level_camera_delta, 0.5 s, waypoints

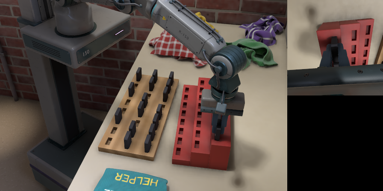R 195 683 721, 0 100 0, -98 0 19, 11. Base. Camera 821, -2 61 79, 100 3 0

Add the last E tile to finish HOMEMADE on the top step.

R500509500500500500489 B500500500
